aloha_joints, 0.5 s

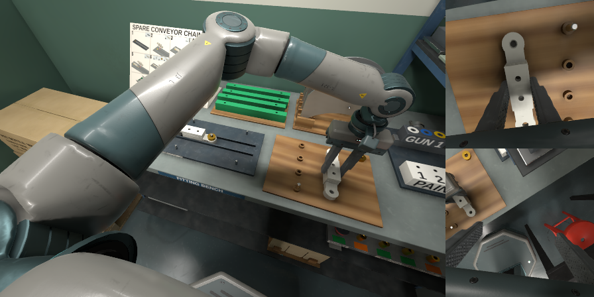R joints 129 53 -90 125 -58 106 -73, 420 -283 311, 7 -10 -99, -54 -84 4, 128. L joints 100 -1 -104 84 -79 77 -91, 576 -121 40, 0 0 -100, -11 99 0, 36. Torso joints 548. Base. Head 26 48. Camera 127 32 512, 60 29 -74, 43 -90 0
[1.744, -0.012, -1.815, 1.463, -1.372, 1.346, -1.596, 0.28, 2.252, 0.932, -1.562, 2.174, -1.015, 1.855, -1.279, 1.00, 0.548, 0.000, 0.000, 0.000, 0.448, 0.830]

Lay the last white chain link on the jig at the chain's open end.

[1.849, 0.092, -1.796, 1.561, -1.292, 1.380, -1.412, 0.20, 2.252, 0.930, -1.563, 2.175, -1.014, 1.855, -1.278, 1.00, 0.548, 0.000, 0.000, 0.000, 0.448, 0.830]
